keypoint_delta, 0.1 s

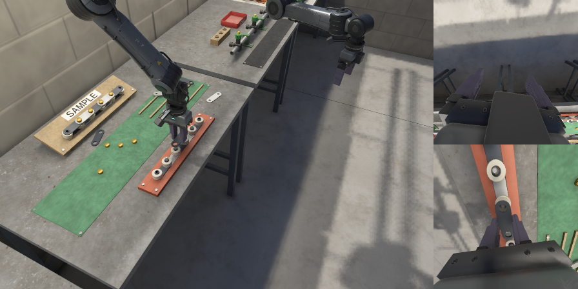R -125 801 837, 0 100 -1, -91 0 42, 29. L 522 685 1080, 0 100 0, -65 0 -76, 94. Base. Camera 1726, 1 71 71, 100 -2 0

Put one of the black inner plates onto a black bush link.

R500504500473500512527500487 L500500500 B500500500
